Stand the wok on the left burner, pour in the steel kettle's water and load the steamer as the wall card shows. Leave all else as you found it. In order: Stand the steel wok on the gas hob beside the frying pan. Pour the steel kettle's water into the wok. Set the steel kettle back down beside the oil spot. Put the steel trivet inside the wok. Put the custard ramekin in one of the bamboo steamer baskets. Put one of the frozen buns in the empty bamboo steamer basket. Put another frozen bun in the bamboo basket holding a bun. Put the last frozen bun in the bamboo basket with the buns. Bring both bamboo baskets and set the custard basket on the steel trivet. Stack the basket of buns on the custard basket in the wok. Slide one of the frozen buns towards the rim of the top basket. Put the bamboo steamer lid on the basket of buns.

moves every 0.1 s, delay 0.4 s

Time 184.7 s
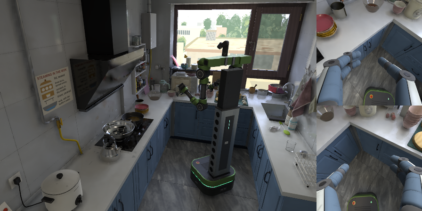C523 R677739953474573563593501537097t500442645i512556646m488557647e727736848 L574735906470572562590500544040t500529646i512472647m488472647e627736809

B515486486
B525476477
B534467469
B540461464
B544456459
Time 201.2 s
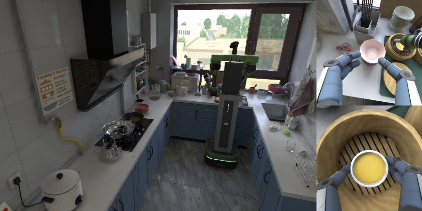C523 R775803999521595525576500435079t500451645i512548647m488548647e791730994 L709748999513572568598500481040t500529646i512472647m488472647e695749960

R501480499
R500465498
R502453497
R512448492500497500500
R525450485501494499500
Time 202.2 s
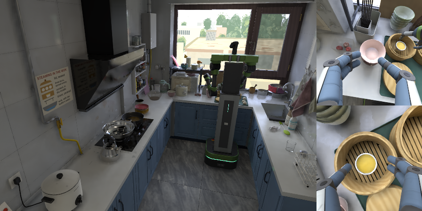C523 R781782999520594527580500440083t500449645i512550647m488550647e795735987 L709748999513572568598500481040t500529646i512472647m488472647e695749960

R563503464503485498500
R563503464503485498500
R563503464503486499500
R563503464503486499500
R562502464503486499500
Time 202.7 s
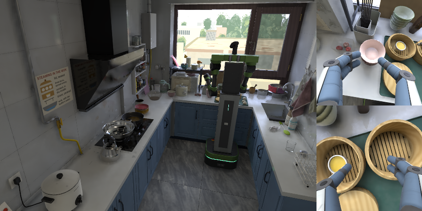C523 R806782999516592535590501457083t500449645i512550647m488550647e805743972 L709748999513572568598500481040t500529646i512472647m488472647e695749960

R562502464503485498500
R562503464503486498500
R561503465502486498500
R557502467502487498500
R547501473502489499500
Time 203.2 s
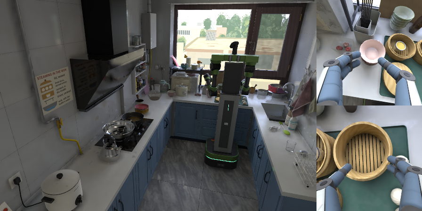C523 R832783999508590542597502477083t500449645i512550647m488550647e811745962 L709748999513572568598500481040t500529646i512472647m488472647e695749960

R535501479501492499500
R521500488
R509500494500498499500
hold
hold
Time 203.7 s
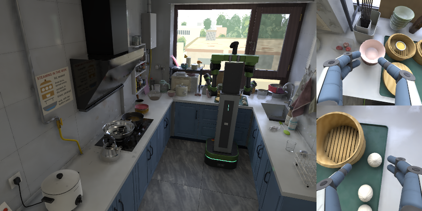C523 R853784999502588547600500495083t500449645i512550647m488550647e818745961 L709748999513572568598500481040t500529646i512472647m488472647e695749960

hold
hold
R500499499
hold
R499499500
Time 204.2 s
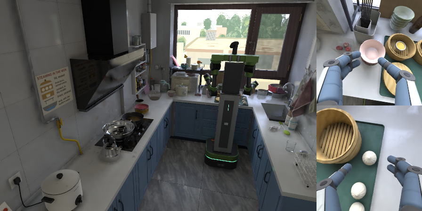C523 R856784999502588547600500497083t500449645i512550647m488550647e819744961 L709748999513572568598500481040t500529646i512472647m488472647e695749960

hold
hold
hold
hold
R499509501t500504500i500495500m500495500
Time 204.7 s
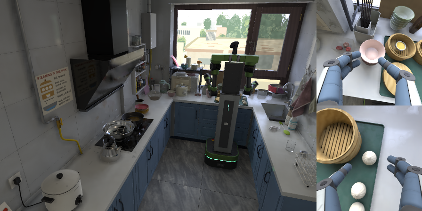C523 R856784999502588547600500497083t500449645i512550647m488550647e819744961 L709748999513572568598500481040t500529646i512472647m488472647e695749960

R499521504
R499534509t500502500i500499500m500499500
R499542512t500507500i500496500m500496500
R499542512t500503500i500498500m500498500
R499538512t500507500i500494500m500494500
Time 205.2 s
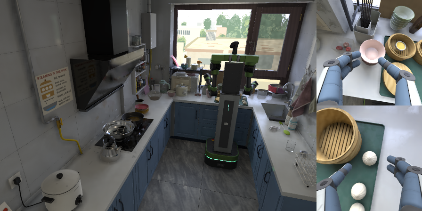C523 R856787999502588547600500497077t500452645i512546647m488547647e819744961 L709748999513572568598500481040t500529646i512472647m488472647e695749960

R499531511t500498500i500501500m500501500
R499526509m500501500
R500516506
Ri500501500
hold
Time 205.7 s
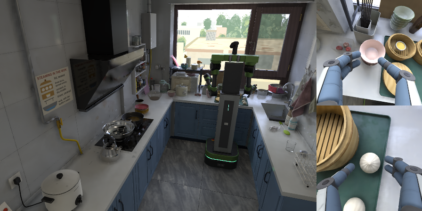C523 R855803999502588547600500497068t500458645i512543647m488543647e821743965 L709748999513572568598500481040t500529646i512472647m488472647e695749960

R499502499500500501500m500501500
hold
hold
Rt500509500i500492500m500491501
Rt500512500i500488500m500487501
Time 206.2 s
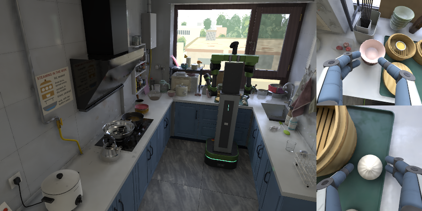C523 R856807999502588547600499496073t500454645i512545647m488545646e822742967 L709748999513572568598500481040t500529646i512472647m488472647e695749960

Rt500512500i500488500 L500499499
Rt500512500i500488500m500500501
Rt500501500i500500499m500498500
Rt500501499i500500499m500495500
R498497499t500502499i500499499m500492500
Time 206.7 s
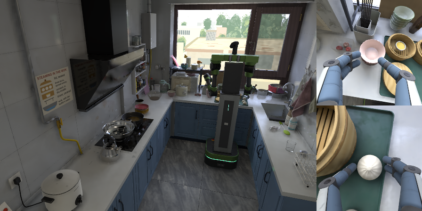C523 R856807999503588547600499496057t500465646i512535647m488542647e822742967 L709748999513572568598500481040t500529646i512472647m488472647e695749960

R499488499t500507499i500494500m500489500
R499473499t500506499i500494500
R499456499t500502500i500497500m500492500
R495444502501499500500t500504499i500496499m500493499
R489438507501497500500t500505499i500495499m500494499
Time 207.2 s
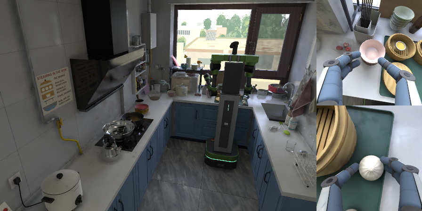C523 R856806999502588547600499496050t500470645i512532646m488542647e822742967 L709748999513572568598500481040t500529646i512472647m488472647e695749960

R479446515500493500500t500500501i500498501m500497500
R481465515500493501500m500496501
Rm500496501
R495495504t500502500i500498500m500499500
R498499500500499500500t500499500i500500499m500498500
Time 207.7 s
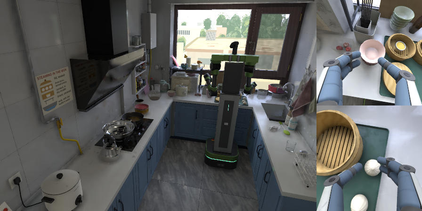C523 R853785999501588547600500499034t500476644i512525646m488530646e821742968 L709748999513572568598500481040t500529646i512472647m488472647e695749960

Ri500500499
Ri500501500
hold
R500500499t500494500i500507500m500506500
R501501497498502500500t500485500i500515500m500515500
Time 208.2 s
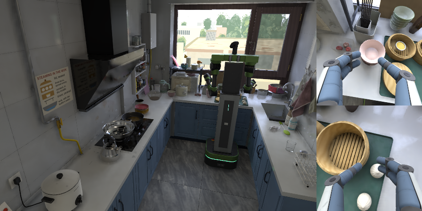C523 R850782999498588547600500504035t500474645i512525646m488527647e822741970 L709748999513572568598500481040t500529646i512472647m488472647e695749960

R503503494496504500500t500483500i500517500m500517500
R504504492495506500500
R504505491494507500500
R504505491494507500500
R505505491494507501500
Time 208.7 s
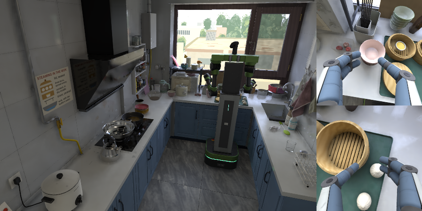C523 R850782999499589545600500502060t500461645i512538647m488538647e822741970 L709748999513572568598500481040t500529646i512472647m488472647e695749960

R505505492494507501500
R505505492494506500500
R505505491494506500500
R504506491494507500500
R504506491494507500500
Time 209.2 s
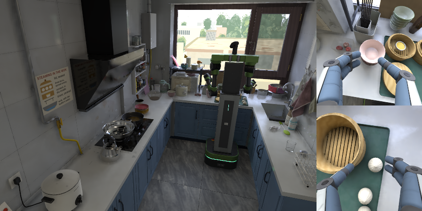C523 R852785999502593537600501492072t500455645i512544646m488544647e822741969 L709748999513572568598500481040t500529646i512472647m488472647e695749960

R504507492494507500500
R505511493494506500500
R505516495495505501500
R504520498496504501500
R502523500
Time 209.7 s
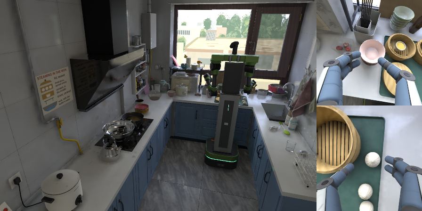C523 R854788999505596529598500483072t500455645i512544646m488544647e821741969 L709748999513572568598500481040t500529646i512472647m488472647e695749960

R501524502
R500525503
R501524504
R501523504
R501522504
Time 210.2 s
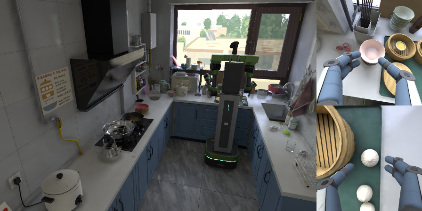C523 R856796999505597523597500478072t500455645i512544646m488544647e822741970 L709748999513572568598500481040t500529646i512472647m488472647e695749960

R500519504
R500512502
hold
hold
hold
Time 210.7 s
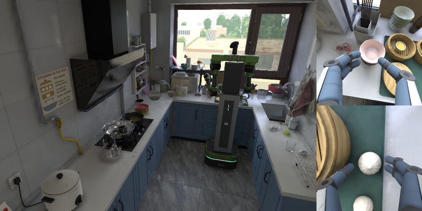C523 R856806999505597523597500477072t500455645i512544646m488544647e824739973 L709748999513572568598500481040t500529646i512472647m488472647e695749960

R499500499t500506500i500494500
Rt500512500i500488500
Rt500512500i500488500
Rt500512500i500488500
Rt500500499i500501500m500497500
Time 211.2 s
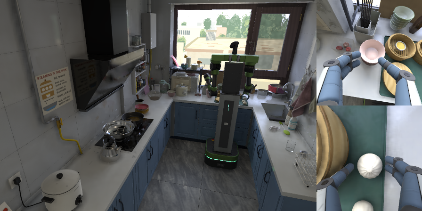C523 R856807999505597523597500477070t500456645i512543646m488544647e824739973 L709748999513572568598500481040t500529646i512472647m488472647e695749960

Rt500503499i500498499m500494500
Rt500504499i500496499m500493500
Ri500494499
hold
hold
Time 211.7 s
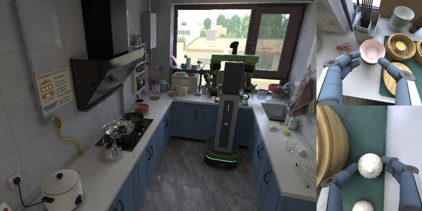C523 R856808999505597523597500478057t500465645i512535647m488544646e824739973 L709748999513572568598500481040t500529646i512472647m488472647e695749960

R499498499
R499496500
R499495500
R499494500t500505500i500493500m500495500
Rt500506499i500492499m500495499
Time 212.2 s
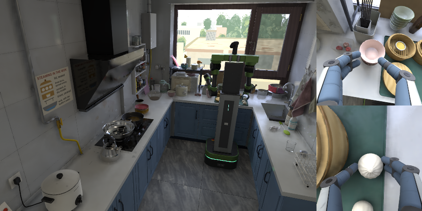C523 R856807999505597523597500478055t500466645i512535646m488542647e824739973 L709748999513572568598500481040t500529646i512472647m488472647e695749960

R500496499t500507499i500491499m500494500
Rt500508498i500490498
R500497499t500510498i500489498m500494499
Rm500494499
R499497499
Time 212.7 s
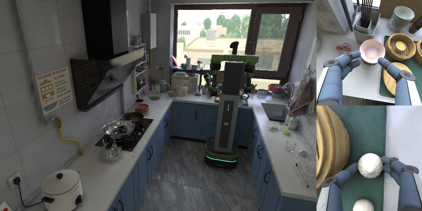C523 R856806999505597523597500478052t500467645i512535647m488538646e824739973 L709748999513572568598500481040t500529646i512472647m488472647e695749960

hold
hold
R500499499
hold
hold
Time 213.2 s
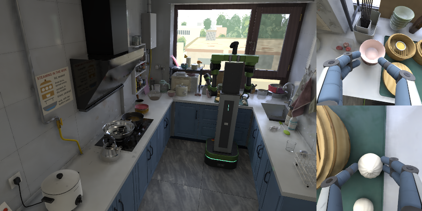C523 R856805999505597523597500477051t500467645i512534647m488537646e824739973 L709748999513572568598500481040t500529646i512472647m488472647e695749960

R500489499
R499478499
R499462499
R499450499500501500500
R496442502500505500500
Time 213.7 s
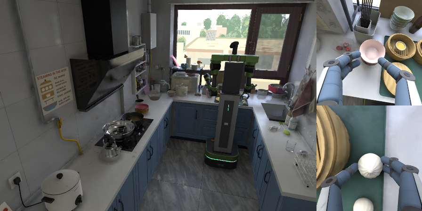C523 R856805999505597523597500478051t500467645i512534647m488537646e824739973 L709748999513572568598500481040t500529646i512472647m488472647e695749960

R493444506500510500500
R489459511500516500500
R486477514500521500500
R484491515500524500500
R484497516500525500500
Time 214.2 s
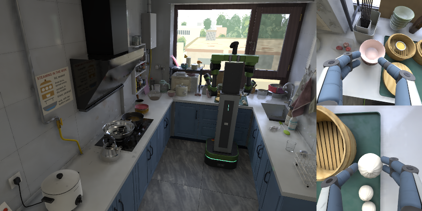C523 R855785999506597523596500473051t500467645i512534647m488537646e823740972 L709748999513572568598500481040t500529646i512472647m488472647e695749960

R484498517501525500500
R484498517501525500500
R484498516501525500500
R484498516500525500500
R484498516500525500500
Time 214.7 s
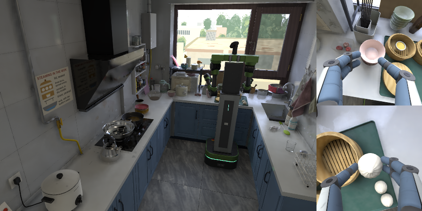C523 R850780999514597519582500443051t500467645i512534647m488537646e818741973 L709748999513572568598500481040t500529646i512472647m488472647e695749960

R484498517500525499500
R484498517501524499500
R484498517501524499500
R484498517501525500500
R484500516501525500500
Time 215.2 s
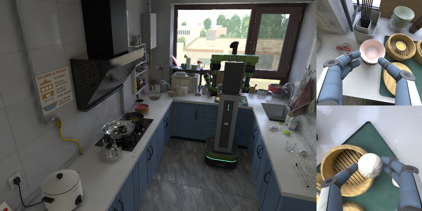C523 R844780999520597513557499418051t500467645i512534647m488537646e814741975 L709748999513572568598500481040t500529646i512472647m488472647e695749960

R484509515501524500500
R486520514500521500500
R490535510500515500500
R494545505500509500500
R498548501
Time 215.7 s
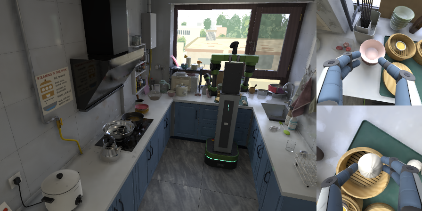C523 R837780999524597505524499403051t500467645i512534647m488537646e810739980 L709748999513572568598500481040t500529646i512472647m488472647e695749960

R499545499
R500536499
R500526498
R500514499
hold
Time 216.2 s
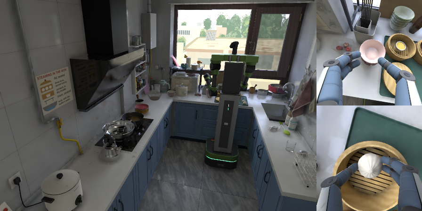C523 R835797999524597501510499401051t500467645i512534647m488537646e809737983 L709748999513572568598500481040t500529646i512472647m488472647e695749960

hold
hold
Rt500507499i500491499m500496500
Rt500502500i500497500m500499500
Rt500499500i500501500m500501500
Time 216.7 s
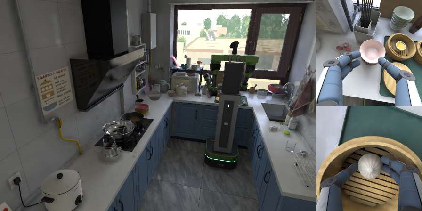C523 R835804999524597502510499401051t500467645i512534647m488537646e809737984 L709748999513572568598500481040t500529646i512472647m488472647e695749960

Rt500498500i500502500m500502500
Rt500497500i500503500m500503500
Rt500496500i500504500m500504500
Rt500494500i500504500
Rm500501500
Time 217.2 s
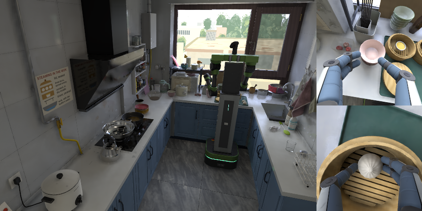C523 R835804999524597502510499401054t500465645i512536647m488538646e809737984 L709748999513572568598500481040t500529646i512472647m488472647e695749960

Rm500499500
hold
R500498499
R500491499
R500482499
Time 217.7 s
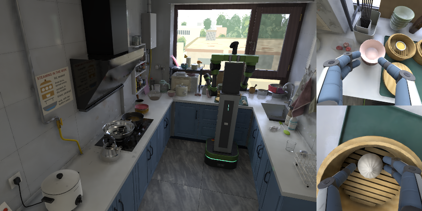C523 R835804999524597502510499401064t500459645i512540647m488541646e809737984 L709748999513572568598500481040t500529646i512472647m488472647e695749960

R500468499
R500456498500499500500
R501447492500497501500
R502446484499493502500
R505460471498488503500
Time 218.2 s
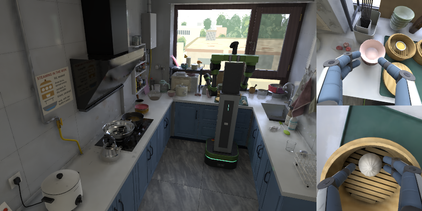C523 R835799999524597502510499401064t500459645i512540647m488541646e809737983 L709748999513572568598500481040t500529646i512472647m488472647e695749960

R507478460497483505500
R508493453496479506500
R508500451496478506500
R507503451496478506500
R507503451496478506500
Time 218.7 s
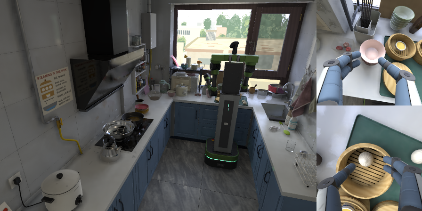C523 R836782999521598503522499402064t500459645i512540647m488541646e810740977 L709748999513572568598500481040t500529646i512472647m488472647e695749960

R507503451496478507500
R507503450495478507500
R507503450495478507500
R508503451496478506500
R507503453496478506500
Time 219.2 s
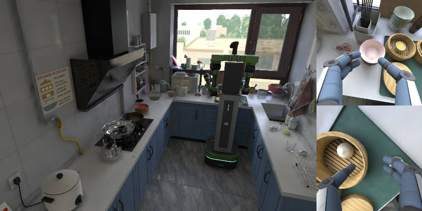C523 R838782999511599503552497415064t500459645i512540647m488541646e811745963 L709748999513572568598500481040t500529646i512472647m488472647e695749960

R507503456496480506500
R505502463496483505500
R504502472497488504500
R502501483498493502500
hold
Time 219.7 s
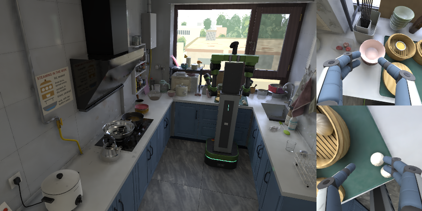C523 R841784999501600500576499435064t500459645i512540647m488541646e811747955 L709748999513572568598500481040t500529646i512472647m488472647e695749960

hold
hold
hold
R500509499t500496500i500504500m500503500
R500520498
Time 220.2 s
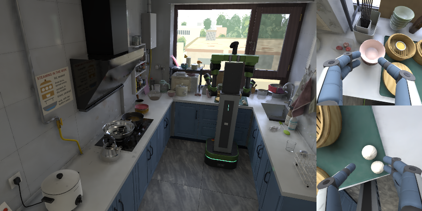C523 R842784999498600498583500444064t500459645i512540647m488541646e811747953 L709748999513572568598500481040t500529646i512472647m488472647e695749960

R499534496
R499541496500500500500
R499542496
R500538497
R500532498
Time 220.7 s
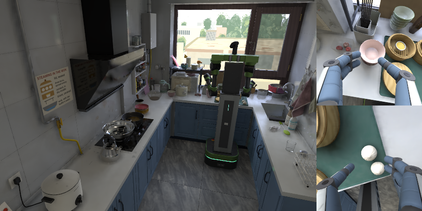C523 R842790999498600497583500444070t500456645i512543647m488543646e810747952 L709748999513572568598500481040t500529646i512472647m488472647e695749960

R500527498
R499517498
hold
R499502499
hold
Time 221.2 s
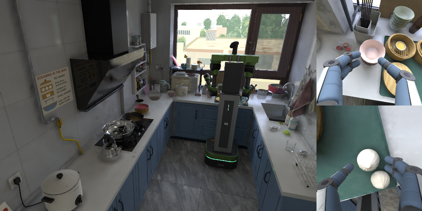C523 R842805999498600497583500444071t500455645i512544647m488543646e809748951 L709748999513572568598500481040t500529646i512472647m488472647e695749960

hold
Rt500509500i500492500m500491500
Rt500512500i500488500m500488500
Rt500512500i500488500m500488500
Rt500511500i500488500m500489500
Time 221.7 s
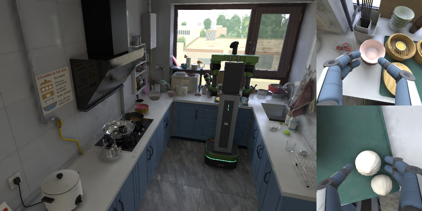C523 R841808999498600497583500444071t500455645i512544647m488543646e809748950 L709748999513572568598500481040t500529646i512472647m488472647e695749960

Rt500502500i500498500m500499500
Rt500506498i500496498m500498499
Rt500509498i500493498m500496499
Rm500495499
R500495499t500510499i500490499m500493499
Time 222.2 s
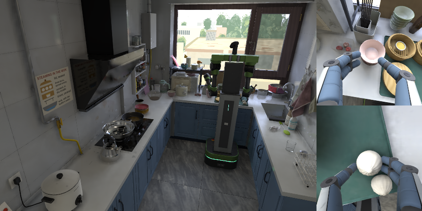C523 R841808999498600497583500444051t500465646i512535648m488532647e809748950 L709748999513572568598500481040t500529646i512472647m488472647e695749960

R500487499
R500474499
R500461499t500510498m500493499
R499450501
R497442504500499500500
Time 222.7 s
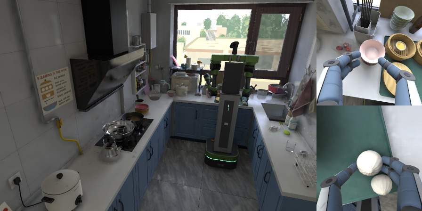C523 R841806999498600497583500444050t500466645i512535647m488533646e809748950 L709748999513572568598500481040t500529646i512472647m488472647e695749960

R491445515500497500500
R484456530499495500500
R477472544499493500500
R472485553500493500500
R470493557500492500500
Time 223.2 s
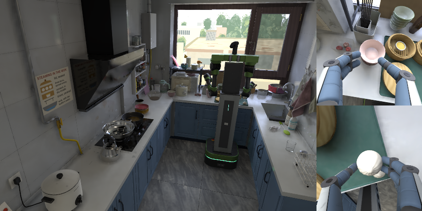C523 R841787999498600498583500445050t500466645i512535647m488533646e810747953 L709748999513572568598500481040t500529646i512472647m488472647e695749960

R469496558500492500500
R469498557501491500500
R469500557501491500500
R472508552501492500500
R477520544501494500500
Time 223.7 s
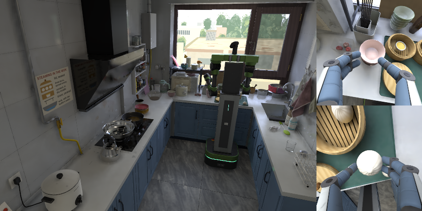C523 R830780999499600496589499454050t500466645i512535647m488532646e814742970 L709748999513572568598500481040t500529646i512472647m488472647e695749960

R484534530501496501500
R491543516
R496546505
R499543500
R500535499
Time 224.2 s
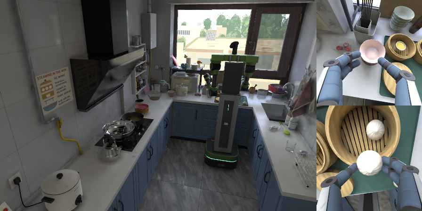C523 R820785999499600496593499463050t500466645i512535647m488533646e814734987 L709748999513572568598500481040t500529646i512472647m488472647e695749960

R501526499
R500516499
R500508498
hold
hold
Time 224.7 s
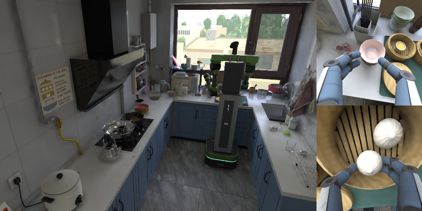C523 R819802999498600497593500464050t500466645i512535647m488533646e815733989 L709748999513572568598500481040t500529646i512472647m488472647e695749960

R500499499
hold
Rt500507499i500492499m500495499
Rt500502500i500497500m500498500
Rt500499500i500501500m500501500
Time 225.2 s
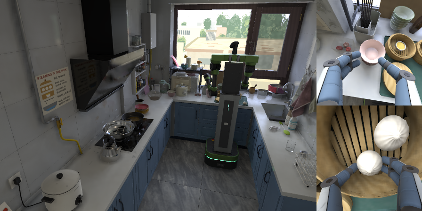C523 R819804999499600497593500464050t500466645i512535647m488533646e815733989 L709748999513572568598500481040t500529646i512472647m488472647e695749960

Rt500498500i500502500m500502500
Rt500497500i500503500m500504500
Rt500496500i500504500m500505500
Rt500495500i500505500m500506500
Rt500496500i500502500
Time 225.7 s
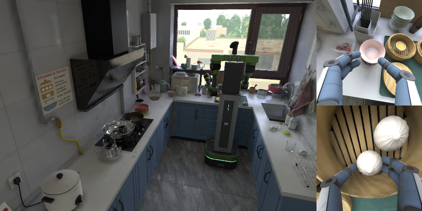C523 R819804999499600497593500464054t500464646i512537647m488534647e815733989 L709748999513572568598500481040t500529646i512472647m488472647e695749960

hold
hold
R500498499
R500491499
R500482499
